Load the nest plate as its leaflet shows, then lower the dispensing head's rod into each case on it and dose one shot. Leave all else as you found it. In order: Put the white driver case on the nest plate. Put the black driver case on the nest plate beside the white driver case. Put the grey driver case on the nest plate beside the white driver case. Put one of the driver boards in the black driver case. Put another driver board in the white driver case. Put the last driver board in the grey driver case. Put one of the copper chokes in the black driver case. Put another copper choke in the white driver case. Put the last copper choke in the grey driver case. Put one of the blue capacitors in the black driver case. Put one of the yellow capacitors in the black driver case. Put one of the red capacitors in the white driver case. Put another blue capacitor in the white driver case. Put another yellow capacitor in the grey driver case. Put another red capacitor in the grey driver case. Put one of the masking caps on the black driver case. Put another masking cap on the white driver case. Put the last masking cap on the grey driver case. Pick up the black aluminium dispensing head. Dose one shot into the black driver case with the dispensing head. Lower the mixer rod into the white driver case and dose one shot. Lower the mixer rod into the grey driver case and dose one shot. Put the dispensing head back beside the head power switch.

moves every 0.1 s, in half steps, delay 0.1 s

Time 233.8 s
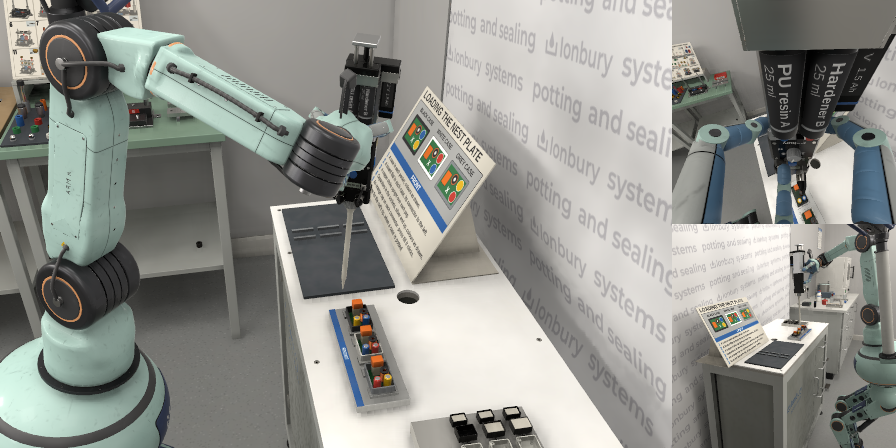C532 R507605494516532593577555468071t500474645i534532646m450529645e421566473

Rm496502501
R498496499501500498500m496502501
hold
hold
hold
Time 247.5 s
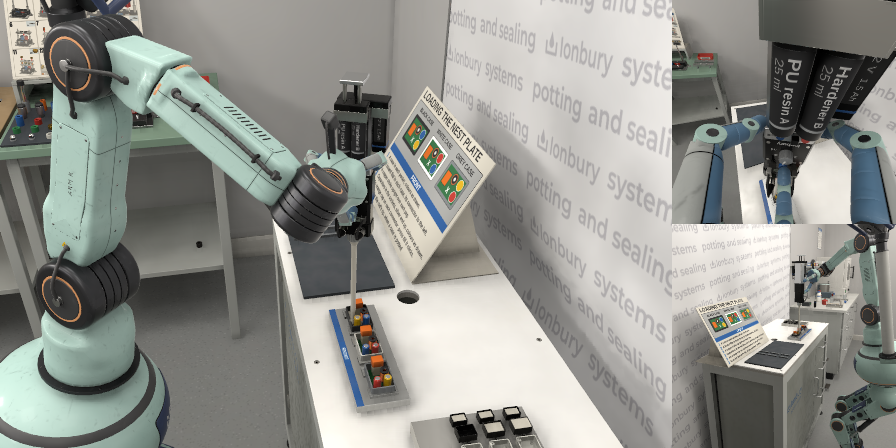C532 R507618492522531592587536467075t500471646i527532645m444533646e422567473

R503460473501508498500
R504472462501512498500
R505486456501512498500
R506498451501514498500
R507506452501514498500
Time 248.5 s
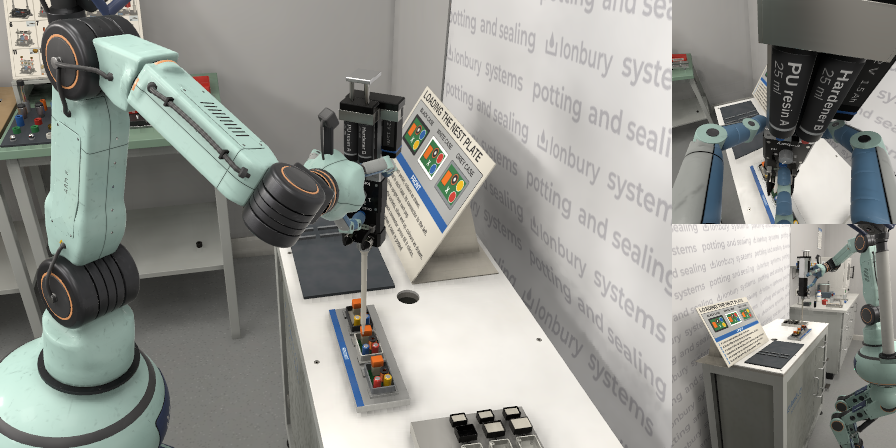C532 R510612475538532587580536452075t500471646i527533645m444533646e422567472

hold
hold
hold
hold
hold
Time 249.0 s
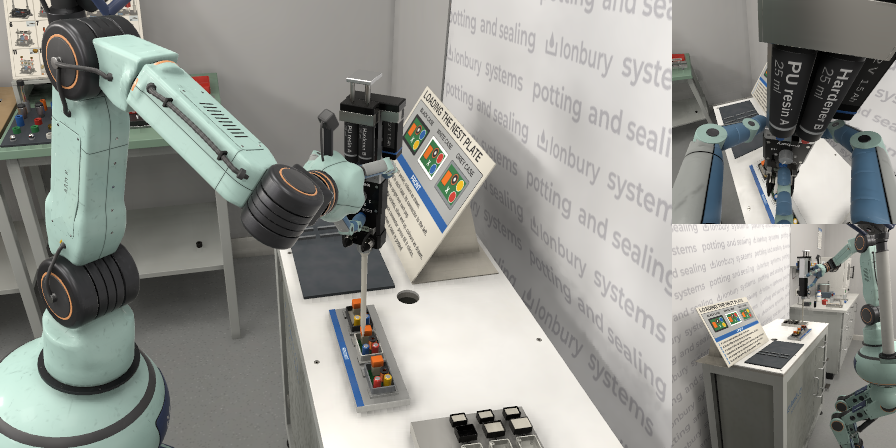C532 R510612474538532587580536452075t500471646i527533645m444533646e422567472

hold
hold
hold
R500498500
R501498503
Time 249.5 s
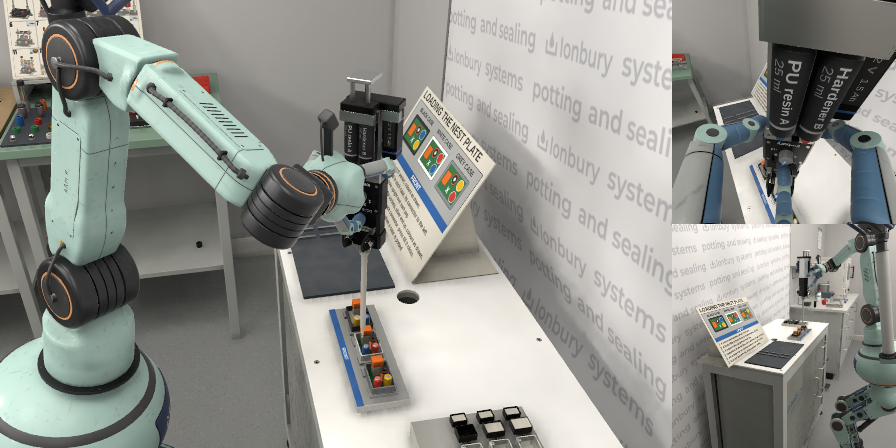C532 R510612474538532587580536452075t500471646i527533645m444533646e422567472

R499498504
R501496506
R501496506
R501498506
R501500506
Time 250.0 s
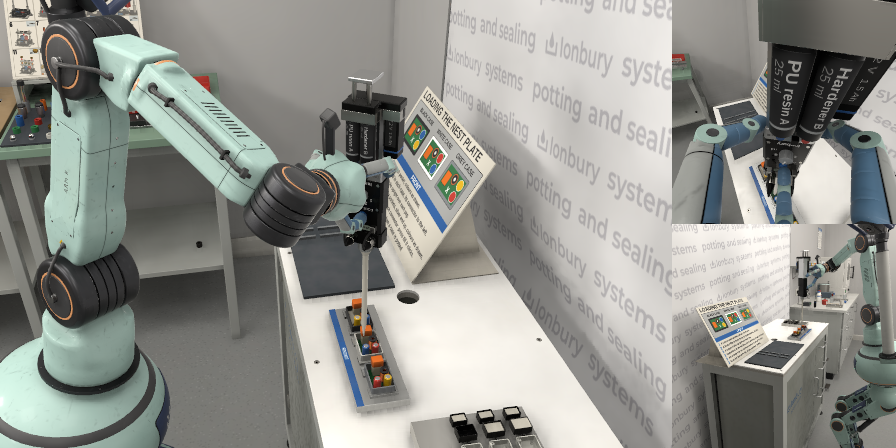C532 R511613475538532587580536452075t500471646i527533645m444533646e422567472

R501500506
R499502504
R499504502
R500506500
R498506499
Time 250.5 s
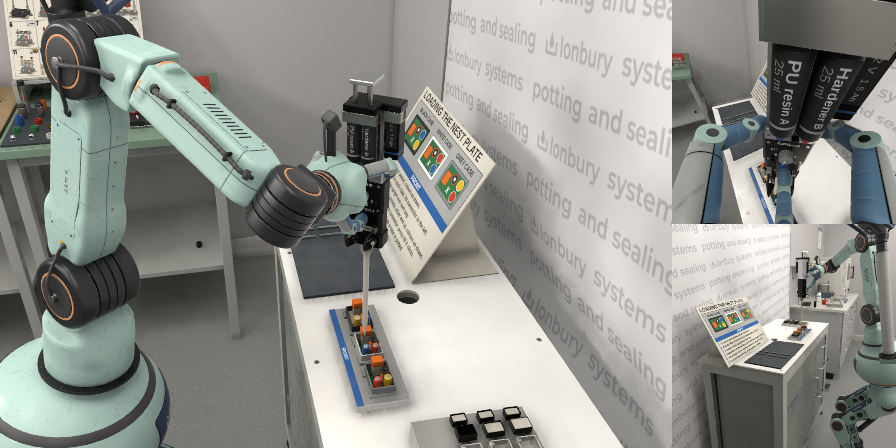C532 R511614477538532587580536452075t500471646i527533645m444533646e422567472

R498508499
R498508499
R498506499
R498506499
R498508499
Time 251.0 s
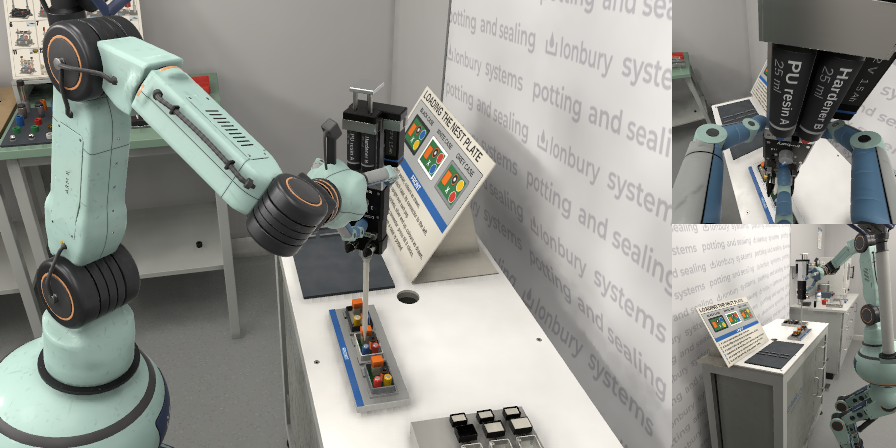C532 R511617477538531587580536452075t500471646i527533645m444533646e423567472

R500508500
R500506500
R498506499
R498506499
R498506499
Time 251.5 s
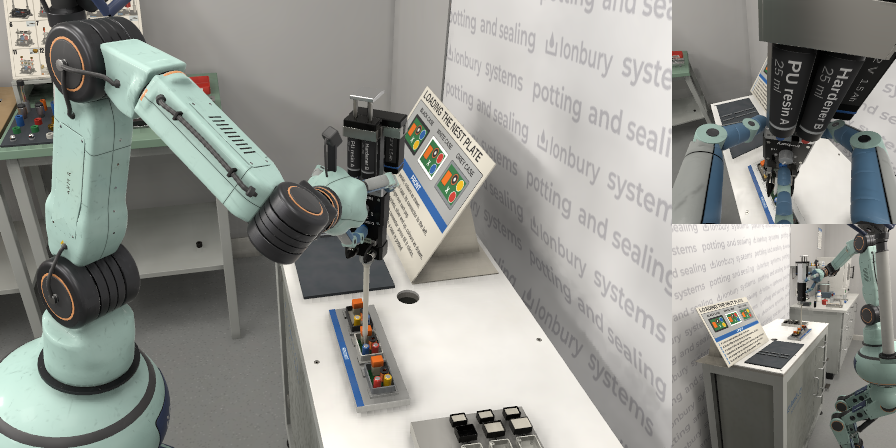C532 R511620477538532587580536452075t500471646i527533645m444533646e424567471

R498504499
R498504499
R498502499
R498502499
R498502499
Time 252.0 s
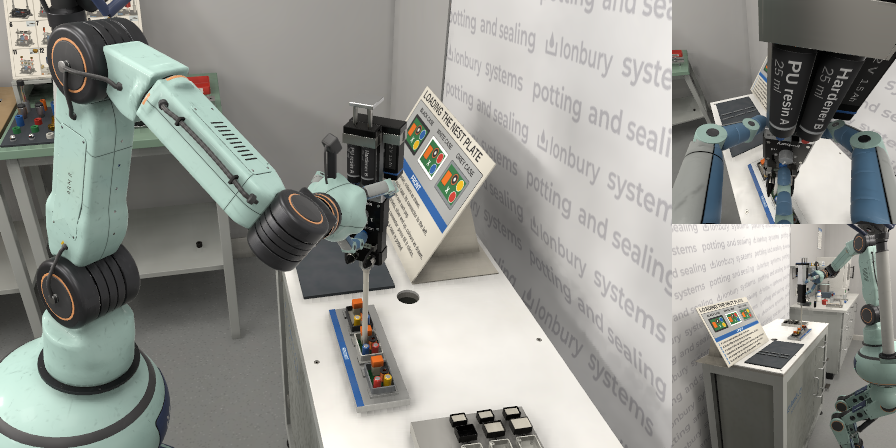C532 R511622477538532587580536452075t500471646i527533645m444533646e424567471

R498504499
R497504501
R498496499
hold
hold
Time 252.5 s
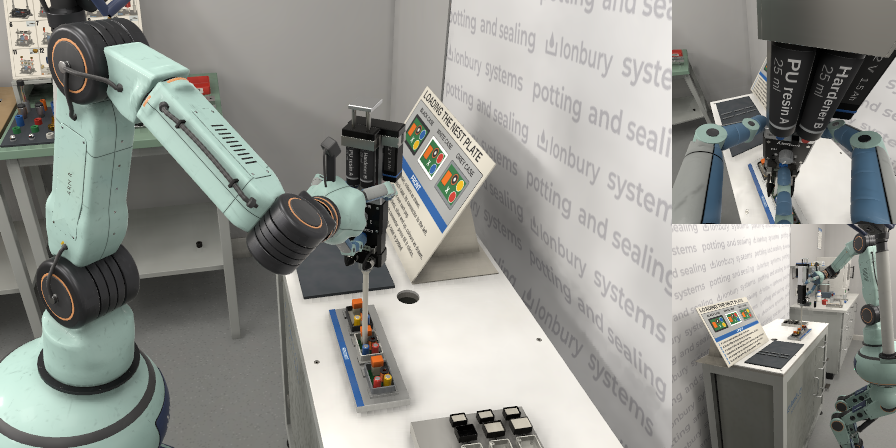C532 R511623477538531587580536452075t500471646i527532645m444533646e425567470

hold
hold
hold
hold
R500500500
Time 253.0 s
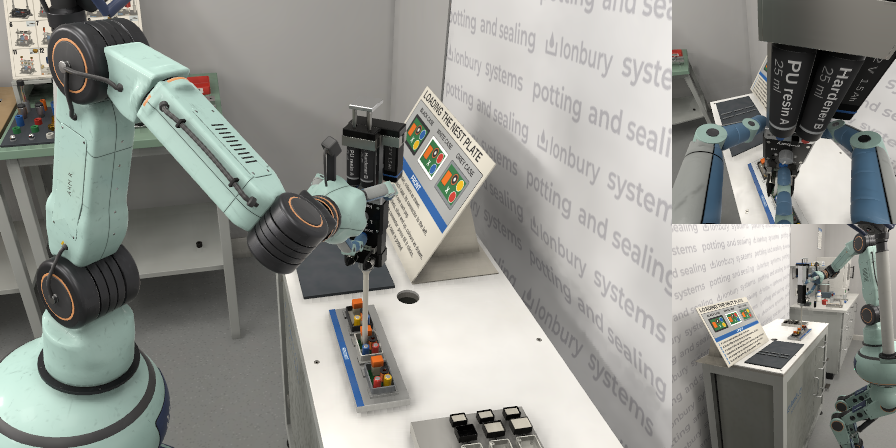C532 R511623477538532587580536452075t500471646i527532645m444533646e425567470

R500502500
R498504499
R498504499
hold
hold
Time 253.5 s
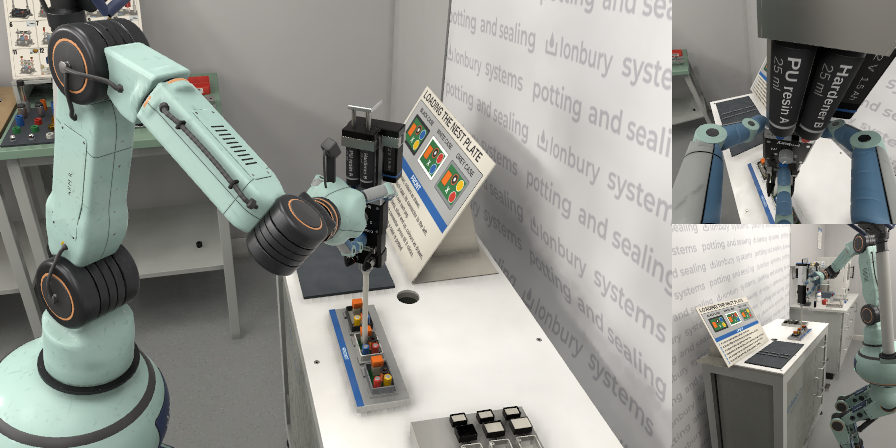C532 R511623477538531587580536452075t500471646i527532645m444533646e425567470

hold
R502502501501500498500
R502502501504500498500
R500504500505500496500
R500504500505500496500
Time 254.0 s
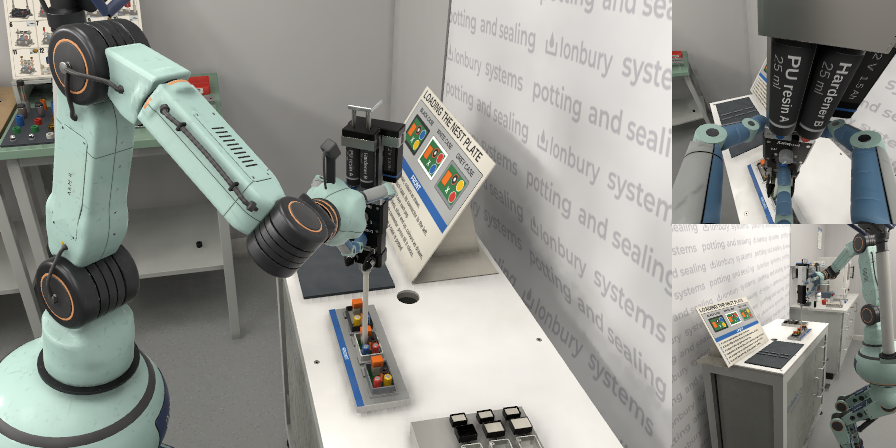C532 R511623477538530588580536453075t500471646i527532645m443533646e425567470

R500502500504500498500m500500501
R502502501504500498500
R502502501504500498500
R502502501504500498500m501499501
Rm502498501
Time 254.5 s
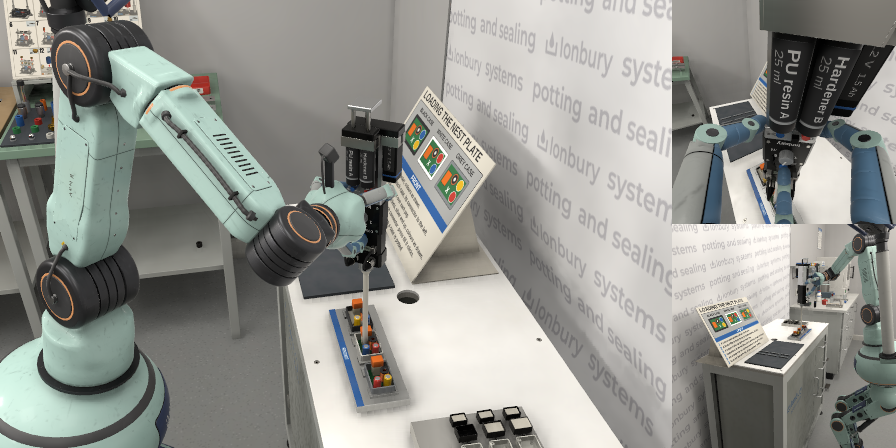C532 R511624477539526589581536454075t500471646i528532645m443533647e426568469

R500496500500500500500
hold
hold
Rm501499499
Rm502499499
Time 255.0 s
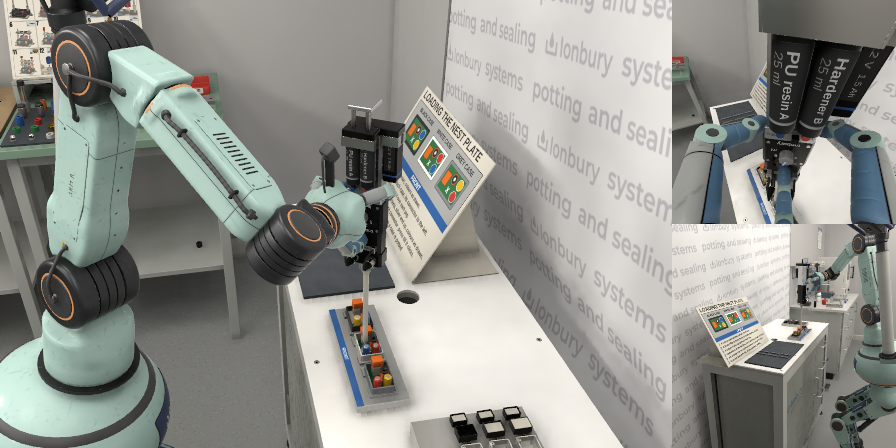C532 R511623477539526588581537454075t500471646i527532645m443533647e426568469

Rm502498499
Rm503498500
Rm504497501
Rm506496502
R500500500496500499500
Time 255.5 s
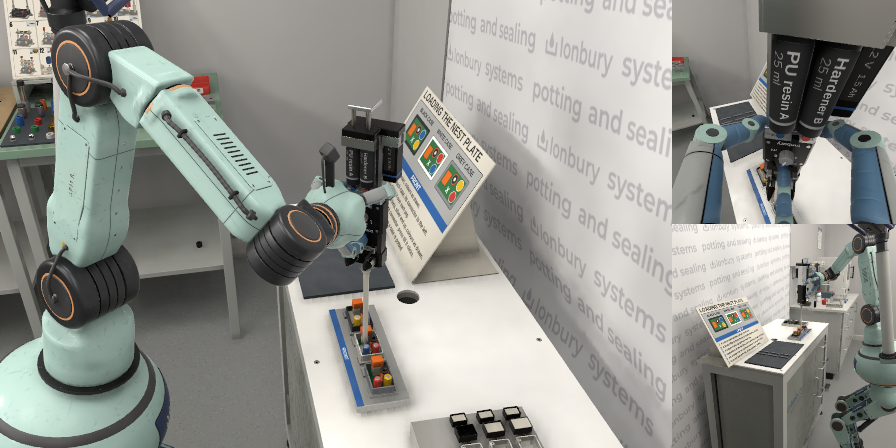C532 R511623477539526589581537454076t500471646i527532645m442533645e426568469

R500502500492500502500
R500502500493500503500
R499502497497500501500m501500500
R501502498m498502500
Rm497503499
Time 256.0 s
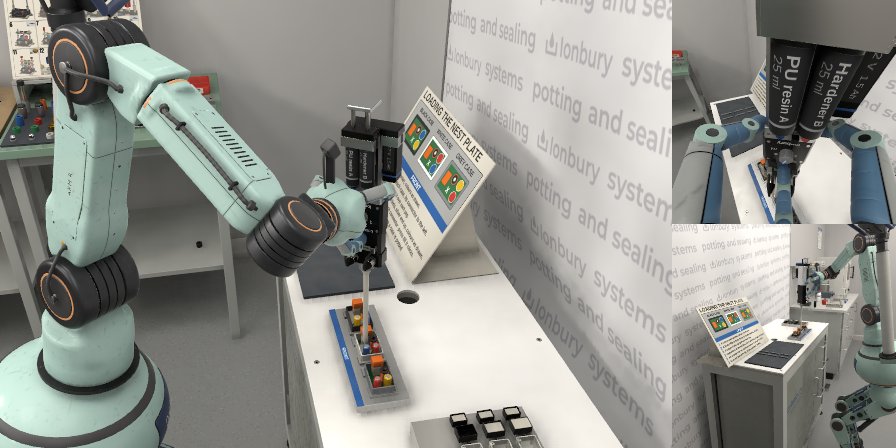C532 R511624477538531587580536452074t500471646i528532645m445531647e425567470

Rm497503499
Rm499501500
Rm501499500
hold
hold
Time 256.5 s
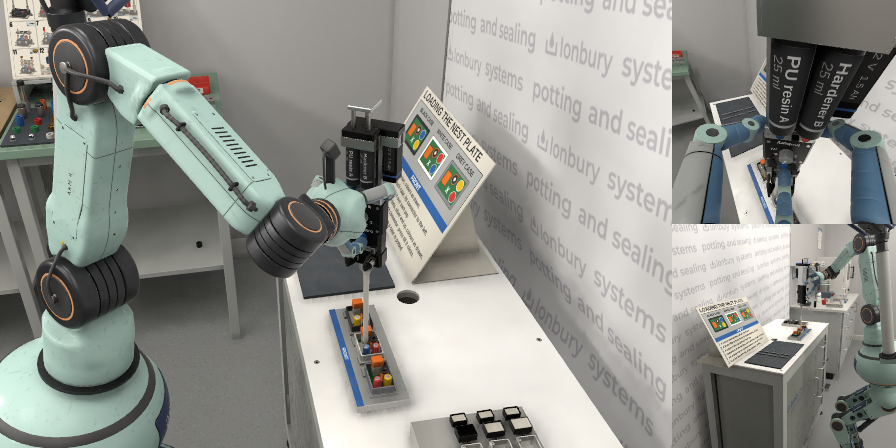C532 R511624477538530587580536452076t500471646i528532645m442534646e425567470

hold
hold
hold
hold
hold
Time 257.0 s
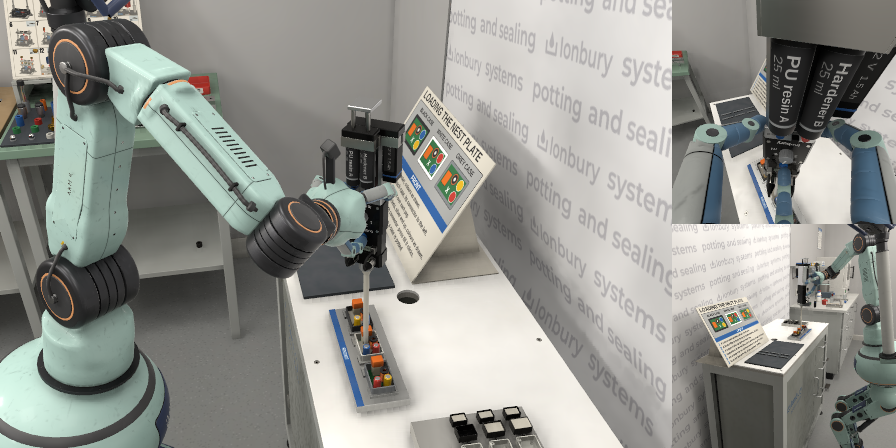C532 R511624477538530587580536452075t500471646i528532645m443533646e425567470

hold
hold
hold
hold
hold
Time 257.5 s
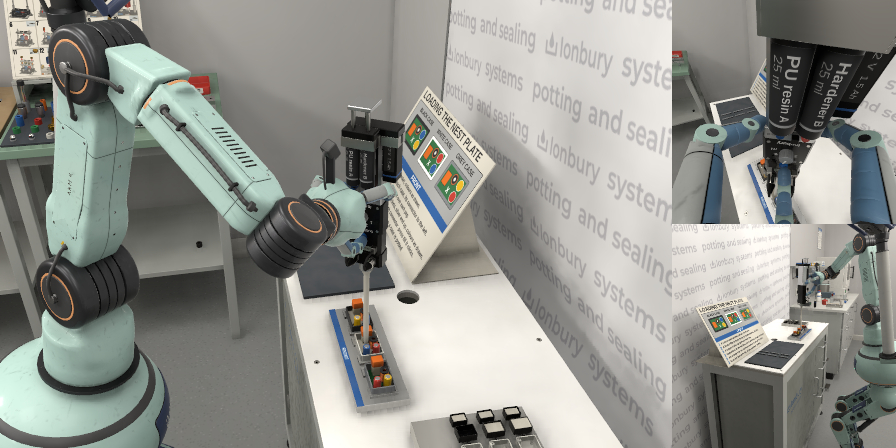C532 R511624477538530587580536452075t500471646i528532645m443533646e425567470

R500502500497500501500
hold
hold
hold
hold
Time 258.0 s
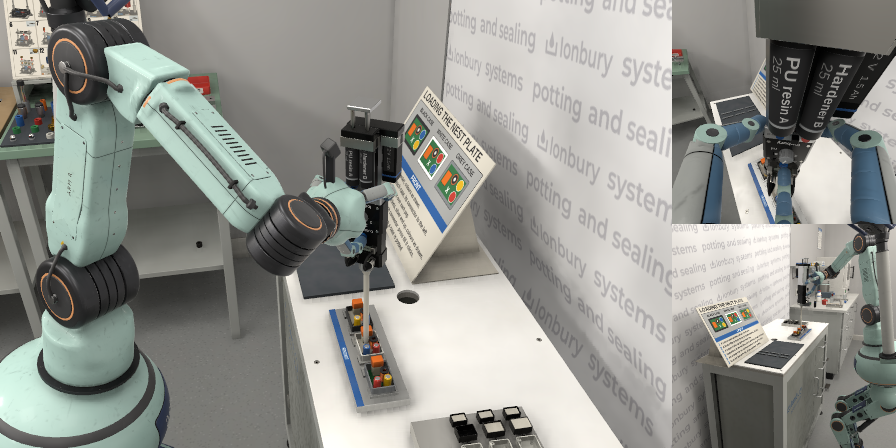C532 R511624477538531587580536452075t500471646i528532645m443533646e425567470

hold
hold
hold
hold
hold
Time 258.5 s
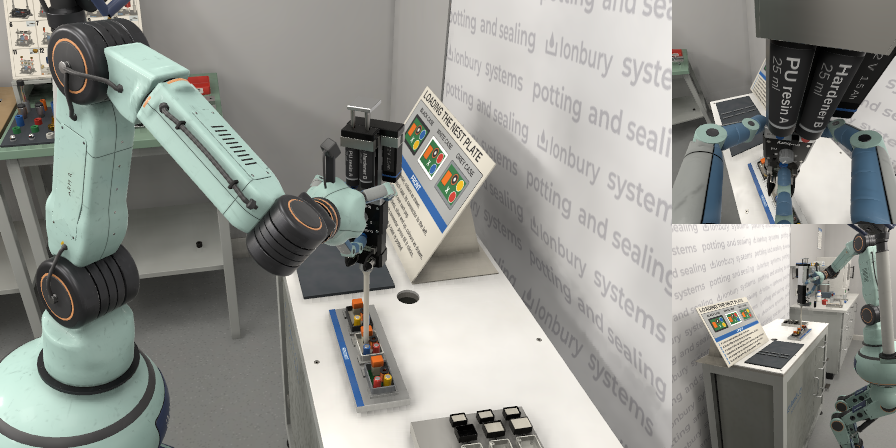C532 R511624477538531587580536452075t500471646i528532645m443533646e425567470

hold
hold
R500498500
R500490500
R500480500
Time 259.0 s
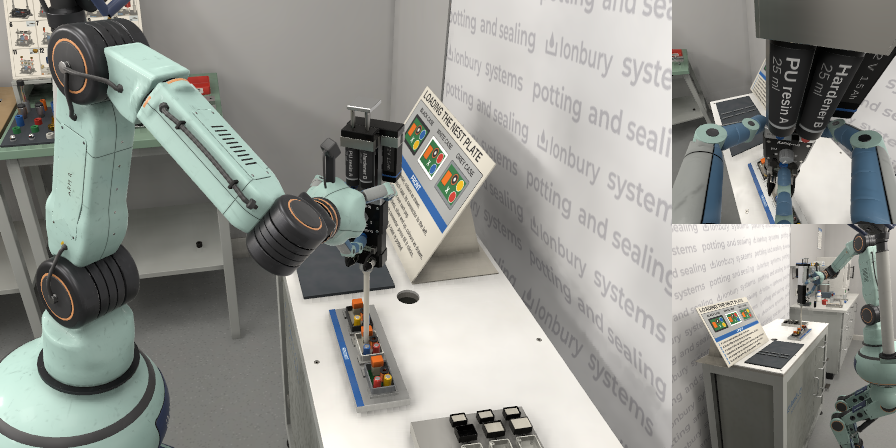C532 R511623477538531587580536452075t500471646i528532645m443533646e425567470

R500468500
R501456496
R500450488500502500500
R504456476500504500500
R506464466501506498500
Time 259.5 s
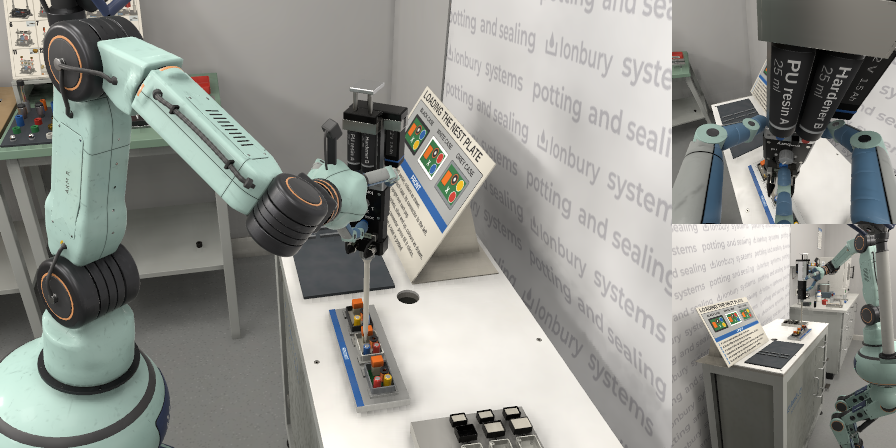C532 R511615475538532587580536451075t500471646i527532645m443533646e423567472

R508474455504508498500
R510486449503508499500
R509498446503508499500
R510506449503510499500
R507508459503508499500
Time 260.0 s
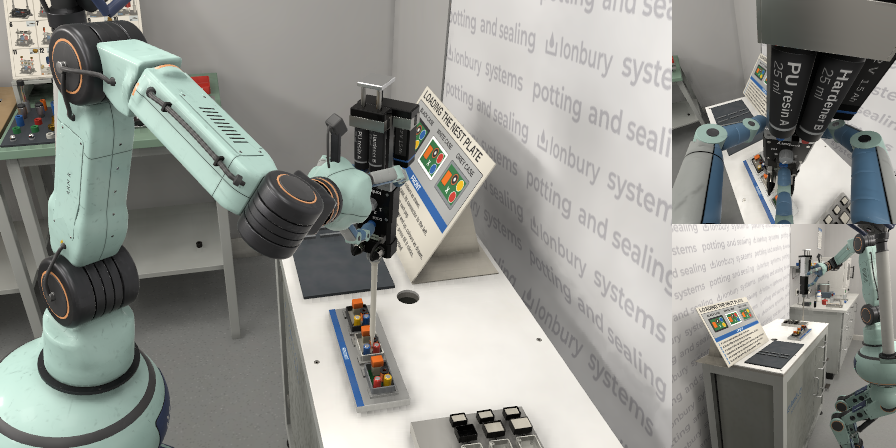C532 R514610464544531584576537447075t500471646i527532645m443533646e426567468

R505504470501506498500
R503500481
R500498488
hold
R498498499
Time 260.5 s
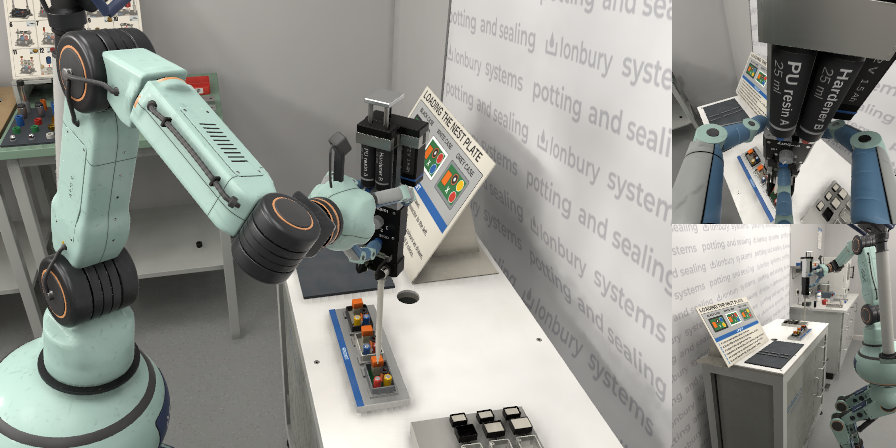C532 R515612456548530583574537444075t500471646i527533645m443533646e428568465

hold
hold
hold
hold
hold
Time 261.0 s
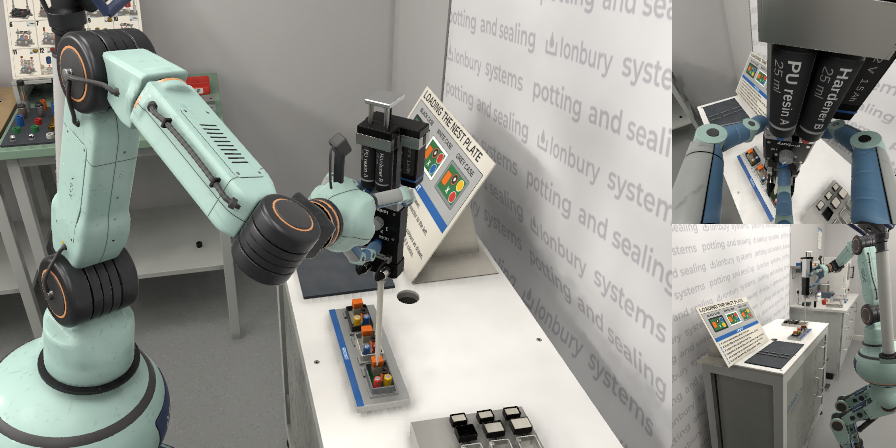C532 R515612456548530583574538444075t500471646i527533645m443533646e428568465

hold
hold
R500496500
hold
R501496503
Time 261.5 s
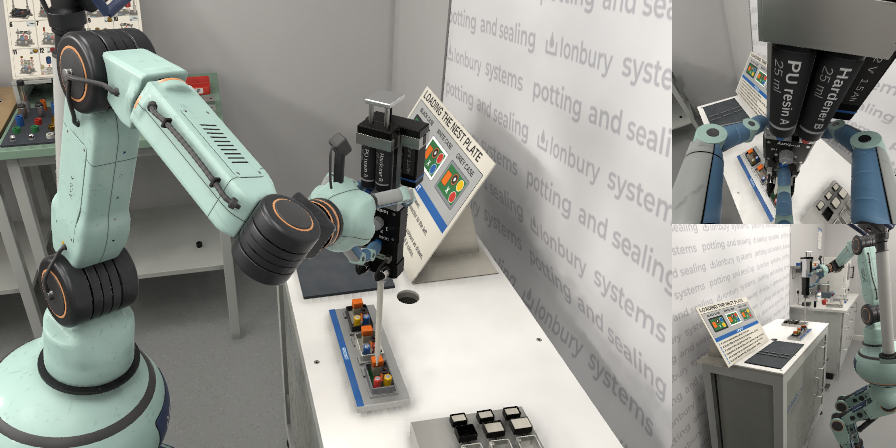C532 R516612456548530583574538444075t500471646i527533645m443533646e429568465

R501498503
R501500503
R501500503
R502502501
R500504500
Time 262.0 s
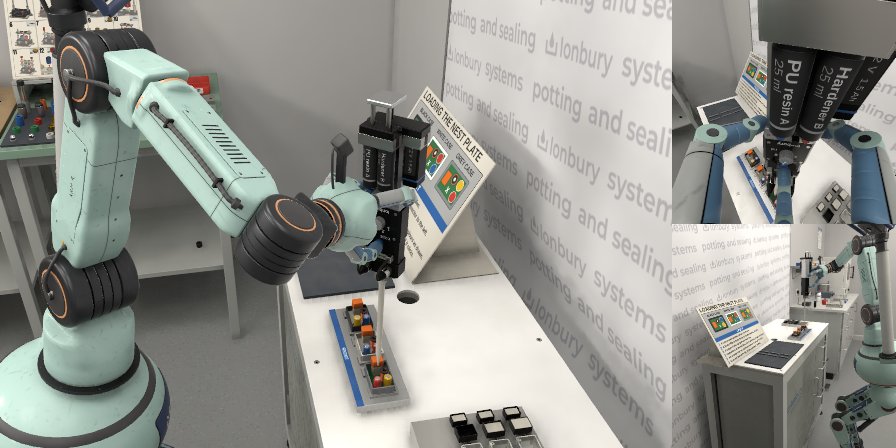C532 R516613457548530583574538444075t500471646i527533645m443533646e429568465

R498506499
R498506499
R498506499
R498508499
R497508501
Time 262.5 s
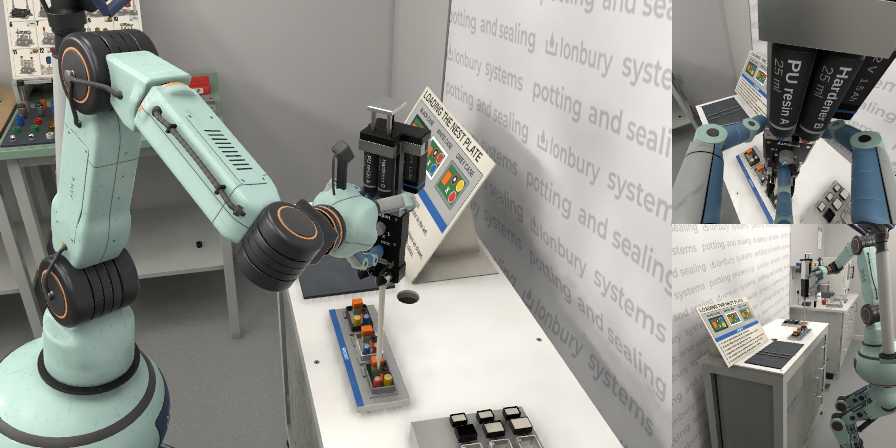C532 R516615457548530583574537444075t500471646i527533645m443533646e429569464

R497506501
R498506499
R498506499
R500506500
R500506500
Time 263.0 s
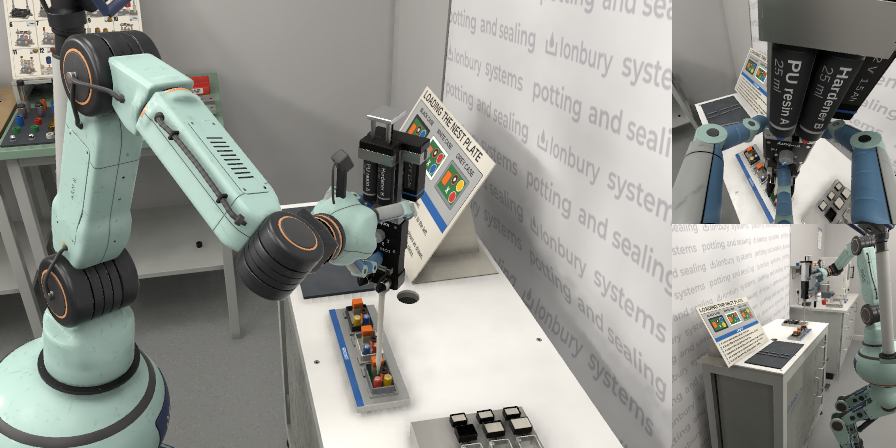C532 R516618457548530583574538444075t500471646i527533645m443533646e430569464

R498506499
R498506499
R497506501
R497504501
R498504499
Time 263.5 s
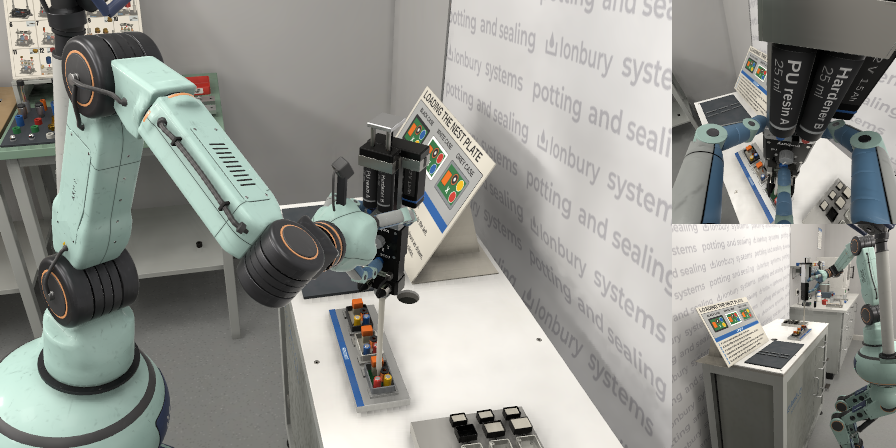C532 R516621457548530583574537444075t500471646i527533645m443533646e431569463

R498504499
R500502500
R500502500
R498502499
R498502499
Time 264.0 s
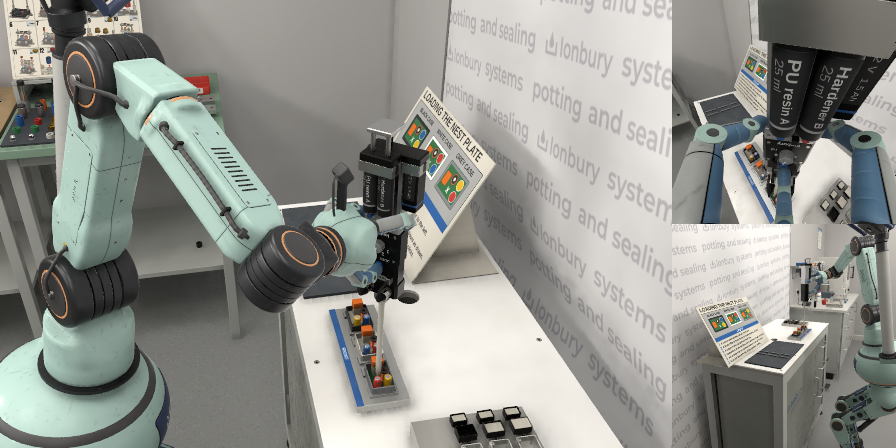C532 R516623457548530583574538444075t500471646i527533645m443533646e431569462

R498496499
hold
R500496500
hold
hold
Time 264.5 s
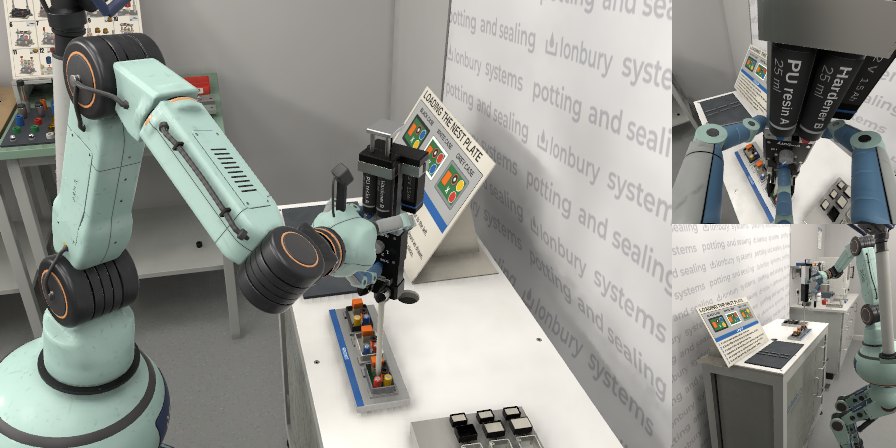C532 R516623457548530583574538444075t500471646i527532645m443533646e431569462

hold
R498500499
R498502499
R498502499
R500504500
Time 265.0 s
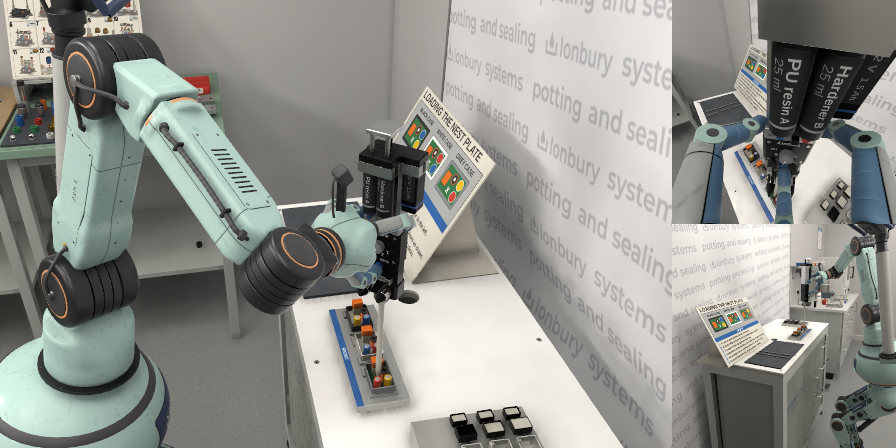C532 R516623457548530583574537444075t500471646i527532645m443533646e431570462

hold
hold
hold
R500502500501502498500
R500502500504502498500
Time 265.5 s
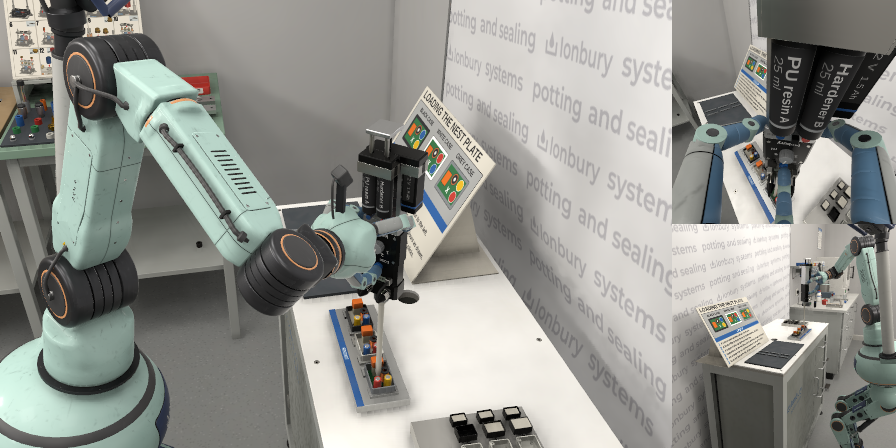C532 R516623457548530583574537444075t500471646i528532645m443533646e431570462

R500502500504500498500
R502504501505500496500
R502504501505500496500m501499501
R501502503505500496500
R500502500505500496500m501498501
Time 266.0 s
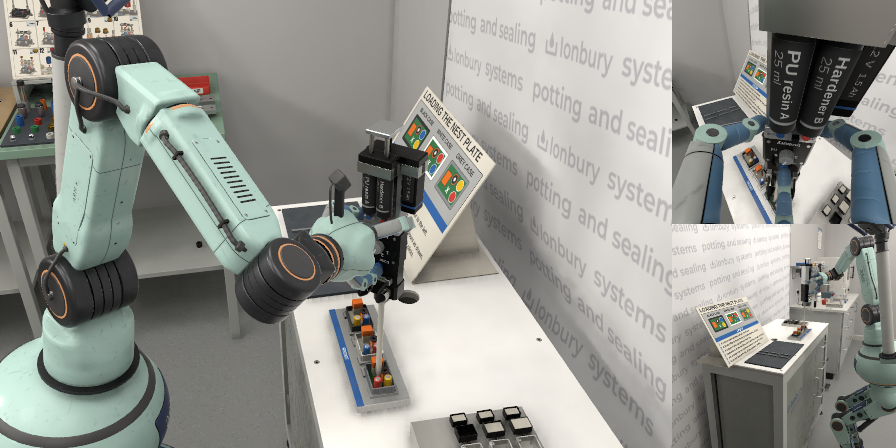C532 R516624457549525583574538445075t500471646i528532645m443533646e432570461

R502502501505498496500m502497501
R500498500500500500500
Rm503497502
Rm501500500
R500498500m501499500
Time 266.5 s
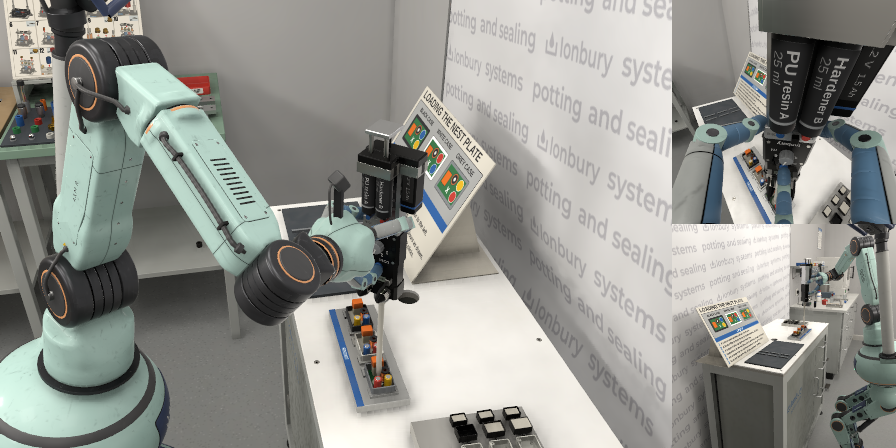C532 R516623457549525583574538445075t500471646i528532645m443533647e432570461

Rm501499499
Rm502498499
hold
Rm504497501
Rm505496502
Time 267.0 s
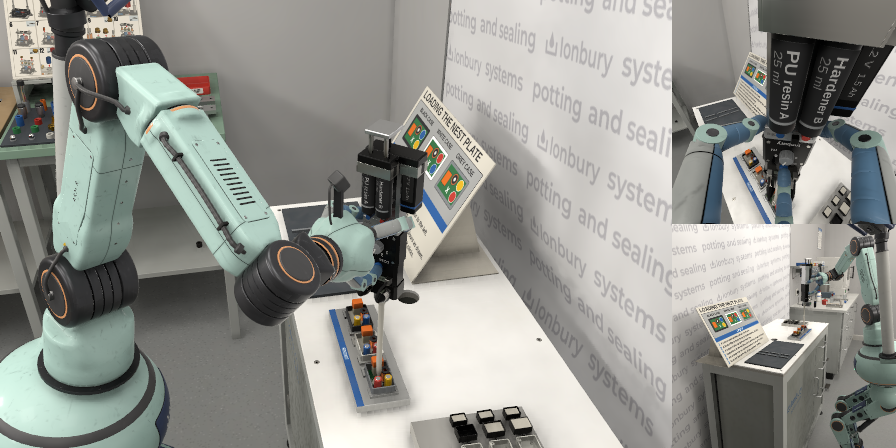C532 R516623457549524584574538445076t500471646i528532645m442533645e432570461

hold
hold
R502500501498500499500
R502502501494498501500
R502502501494498501500
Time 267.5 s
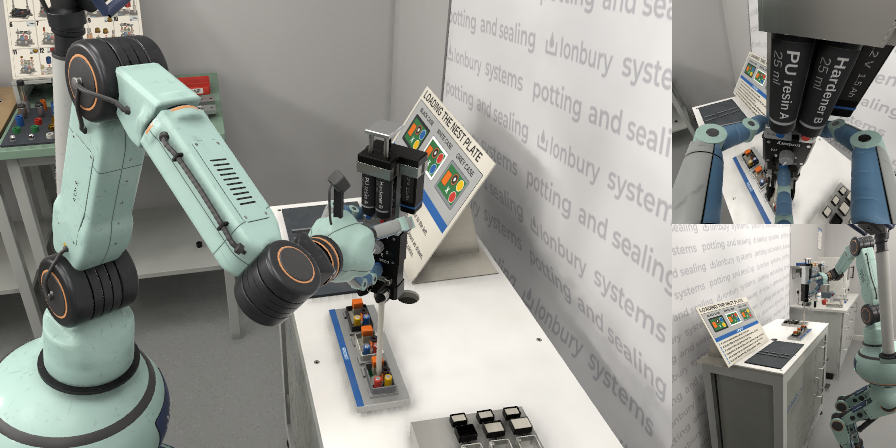C532 R516623457549525583574538445075t500471646i528532645m443533646e432570461

R502502501
hold
hold
hold
hold
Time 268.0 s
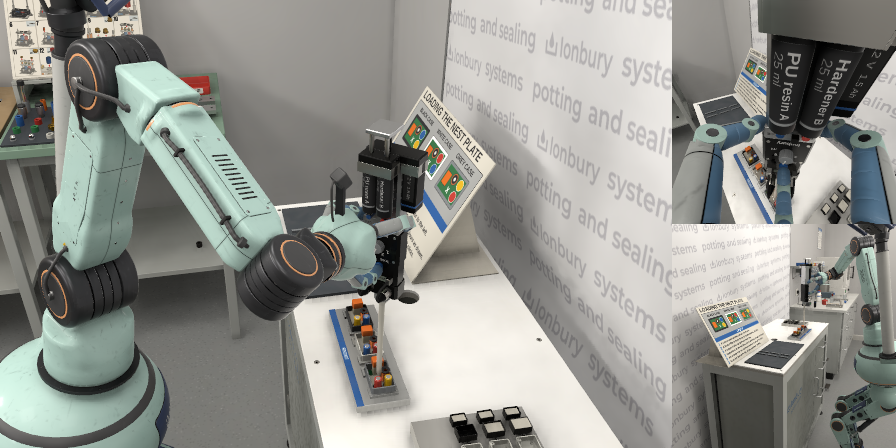C532 R516624457548527583574538445075t500470646i528532645m443533646e432570462

hold
hold
hold
hold
hold
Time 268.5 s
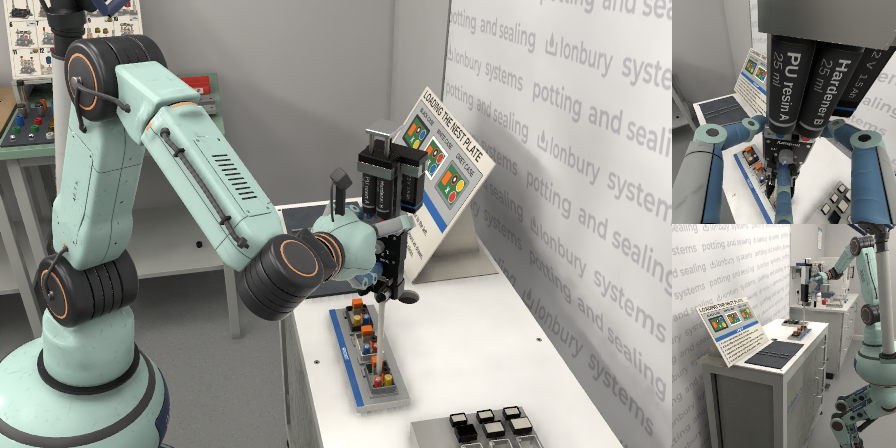C532 R516624457548527583574538445075t500470646i528532645m443533646e432570462

hold
hold
hold
hold
hold
